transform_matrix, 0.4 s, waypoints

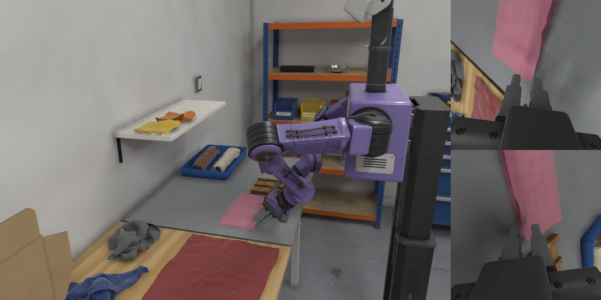R 402 -126 41, 71 7 -70, 70 -8 71, 18. L 412 100 38, 71 -9 -70, -70 -7 -71, 17. Base. Camera 148 1323 732, 28 -90 -32, -96 -29 -3
right matrix: 0.006 0.701 0.713 0.402 0.994 -0.080 0.070 -0.126 0.106 0.709 -0.697 0.041; gripper: 0.018
left matrix: -0.013 -0.702 0.712 0.412 -0.994 -0.070 -0.087 0.100 0.111 -0.708 -0.697 0.038; gripper: 0.017
base: 0.000 0.000 0.000

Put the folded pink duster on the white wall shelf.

right matrix: 0.006 0.786 0.618 0.395 0.994 -0.071 0.081 -0.127 0.107 0.614 -0.782 0.075
left matrix: -0.015 -0.787 0.617 0.402 -0.994 -0.058 -0.097 0.105 0.112 -0.615 -0.781 0.073
